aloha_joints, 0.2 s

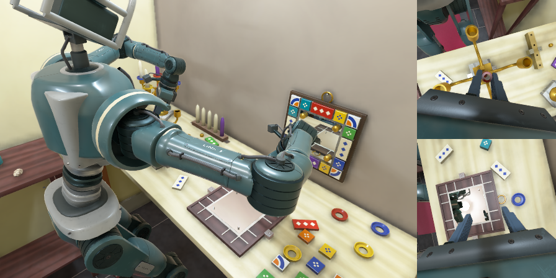R joints 90 77 -100 101 -68 71 -71, 417 -333 152, 0 42 -91, 100 0 0, 67. L joints 99 35 -98 116 115 -100 52, 305 141 222, -36 21 -91, 49 87 1, 21. Torso joints 403. Base. Camera -180 -712 707, 57 63 -53, 75 -66 1
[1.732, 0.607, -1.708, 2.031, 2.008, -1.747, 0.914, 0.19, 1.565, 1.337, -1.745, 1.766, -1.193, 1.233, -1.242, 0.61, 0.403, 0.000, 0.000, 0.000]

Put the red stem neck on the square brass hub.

[1.699, 0.604, -1.739, 2.032, 1.961, -1.713, 0.908, 0.15, 1.562, 1.336, -1.747, 1.765, -1.194, 1.230, -1.244, 0.61, 0.405, 0.000, 0.000, 0.000]
